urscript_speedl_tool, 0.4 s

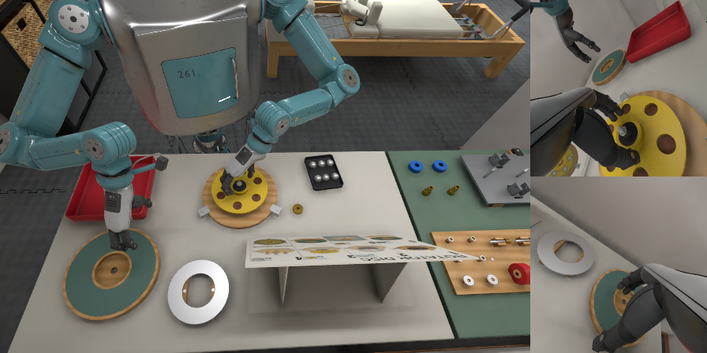R -276 602 263, 4 98 17, -21 18 -96, 86, tips 15 -4 124, 21 98 125, 4 98 125. L -51 663 426, 0 100 0, 73 0 68, 63, tips 15 -8 124, 24 -86 125, 7 -86 125. Base. Camera 736, 3 83 56, 100 -3 0

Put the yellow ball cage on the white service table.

speedl(in_tool([0.000, 0.000, 0.000, 0.00, 0.00, 0.00]), a=5) # right
rq_move(26) # right
set_thumb([0.000, 0.000, 0.000]) # right
set_index([0.000, 0.000, 0.000]) # right
set_middle([0.000, 0.000, 0.000]) # right
speedl(in_tool([0.000, 0.001, 0.032, 0.00, 0.00, 0.00]), a=5) # left
rq_move(91) # left
set_thumb([0.000, -0.009, 0.000]) # left
set_index([0.000, 0.007, 0.000]) # left
set_middle([0.000, 0.007, 0.000]) # left
set_base([0.000, 0.000, 0.000])
